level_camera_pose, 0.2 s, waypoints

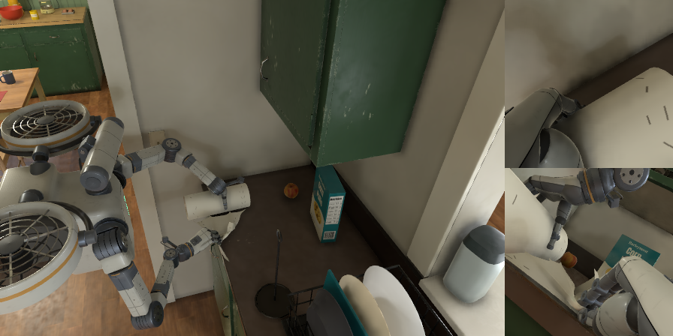R -152 1176 1064, 55 67 51, 52 -75 41, 0, tips 13 42 124, 22 53 127, 6 52 129, -13 48 122, -27 49 109. L -127 1129 1275, 13 98 16, 30 11 -95, 94, tips 10 16 121, 20 -93 128, 3 -92 126, -12 -93 122, -28 -100 105. Camera 2107, 0 60 80, 100 -1 0
R462794516555567551552425541000t500500500i500500500m500500500r500500500l500500500 L468782569513598516530511405094t500500500i500500500m500500500r500500500l500500500

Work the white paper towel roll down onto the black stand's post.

R456793520552566554551425542000t506533483i497477490m498485492r500499500l500501501 L467782573512597519532514406078t506464505i500509502m501507499r500502500
